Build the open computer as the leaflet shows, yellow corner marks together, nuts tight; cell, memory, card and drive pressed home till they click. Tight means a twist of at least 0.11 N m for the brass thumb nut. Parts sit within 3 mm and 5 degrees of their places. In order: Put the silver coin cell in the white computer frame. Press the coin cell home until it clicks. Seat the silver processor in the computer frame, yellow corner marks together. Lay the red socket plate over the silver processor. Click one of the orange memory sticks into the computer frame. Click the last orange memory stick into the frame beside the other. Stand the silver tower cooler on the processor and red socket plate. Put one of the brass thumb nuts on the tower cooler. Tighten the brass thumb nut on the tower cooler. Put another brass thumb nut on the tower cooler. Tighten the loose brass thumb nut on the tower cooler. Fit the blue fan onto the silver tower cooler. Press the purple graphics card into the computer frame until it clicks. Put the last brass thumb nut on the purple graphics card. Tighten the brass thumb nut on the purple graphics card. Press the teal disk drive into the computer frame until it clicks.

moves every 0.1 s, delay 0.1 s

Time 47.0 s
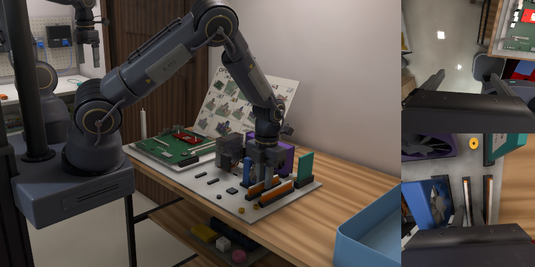C520 R545632498500600499565500424012e505514467 L394564614500600500567500425110e342486558

hold
hold
hold
R499487500
R499473500
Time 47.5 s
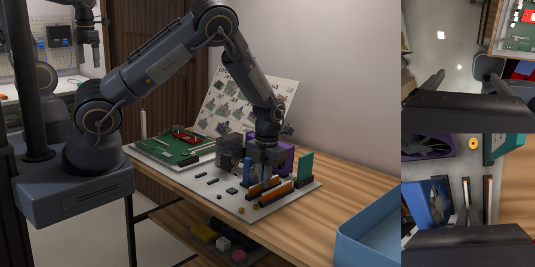C520 R545632498500600499565499424006e505513467 L394564614500600500567500425110e342486558

R499460500
R499452500
R497449502
R495449507
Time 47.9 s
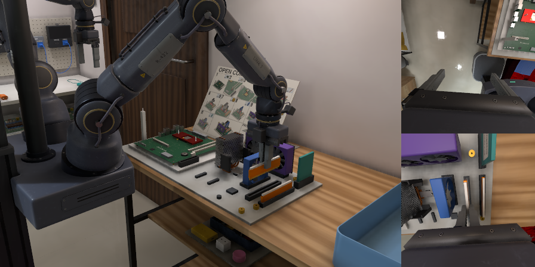C520 R545614498500600500565500424006e498505464 L394564614500600500567500425110e342486558

R489457517
R484466528
R478480536
R474491543
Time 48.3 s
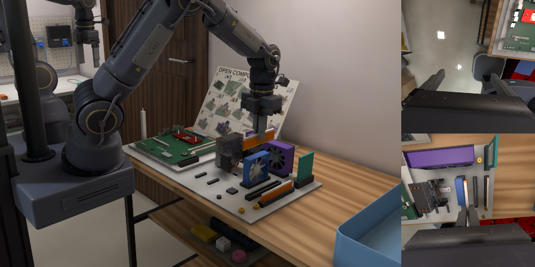C520 R540597507500600500565499424006e489497464 L394564614500600500567500425110e342486559

R474499544e503502517
R474502543
R473503544
R473502545
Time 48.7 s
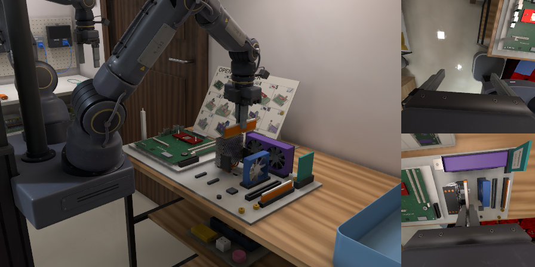C520 R528596527500600499565499424006e489497471 L394564614500600500567500425110e342486559

R473502545
R474502544
R474502545
R473503544
